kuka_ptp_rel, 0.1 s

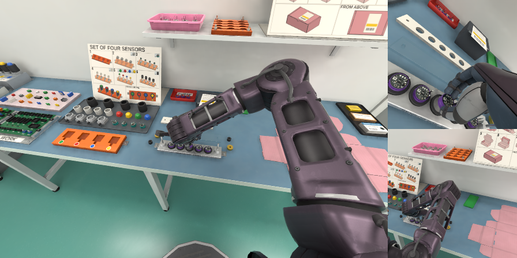R joints 103 22 -125 110 58 -78 129, 504 -79 46, 0 0 -100, 86 -52 0, 19, tips 12 22 104, 20 53 105, 5 54 106, -8 36 47, -18 35 43. Torso joints 600. Base. Head -12 46. Camera 130 -18 522, 68 -14 -72, -21 -98 0

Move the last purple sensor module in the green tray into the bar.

PTP_REL {A1 -0.14, A2 -0.06, A3 -0.10, A4 -0.07, A5 -0.14, A6 0.08, A7 0.12}
GRIP(4.3)
